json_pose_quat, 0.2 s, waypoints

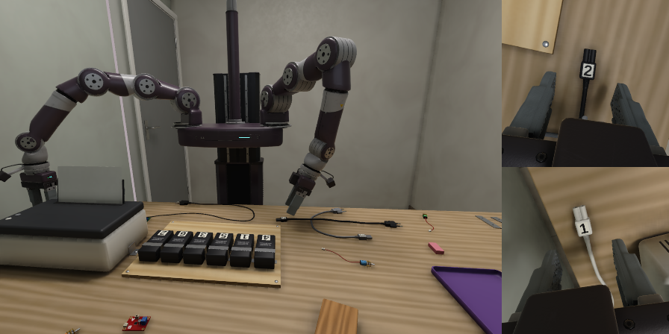R 386 -589 73, 1 0 -100, 11 99 0, 55. L 288 246 57, 2 -42 -91, -100 -3 0, 60. Base. Camera 1074 202 396, -96 -11 -24, -11 99 -2
{"right": {"position": [0.386, -0.589, 0.073], "rotation": [0.003, 0.055, 0.998, -0.002], "gripper": 0.055}, "left": {"position": [0.288, 0.246, 0.057], "rotation": [0.149, 0.702, -0.679, 0.156], "gripper": 0.060}, "base": [0.000, 0.000, 0.000]}

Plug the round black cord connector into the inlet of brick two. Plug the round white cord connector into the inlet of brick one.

{"right": {"position": [0.383, -0.588, 0.041], "rotation": [0.002, 0.053, 0.999, -0.004], "gripper": 0.040}, "left": {"position": [0.285, 0.233, 0.029], "rotation": [0.129, 0.719, -0.669, 0.139], "gripper": 0.040}}
